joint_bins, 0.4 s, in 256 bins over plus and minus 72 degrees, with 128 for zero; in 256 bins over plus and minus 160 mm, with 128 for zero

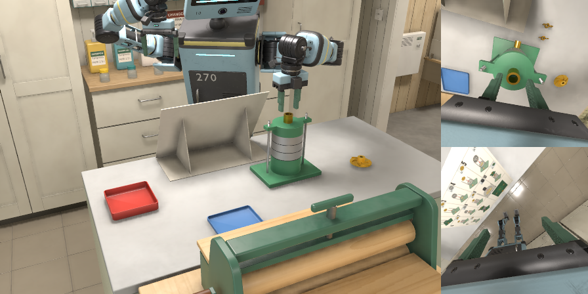R joints 137 34 -75 98 -61 115 -106, 403 -160 397, 0 0 -100, 0 -100 0, 110. L joints 124 46 -87 79 98 -105 68, 550 332 261, 0 -1 -100, -57 82 0, 50. Torso joints 461. Base. Camera 1927 348 794, -88 -16 -45, -18 98 -2

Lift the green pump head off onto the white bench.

128 128 128 128 128 128 128 255 128 127 128 126 128 128 127 115 128 128 128 128
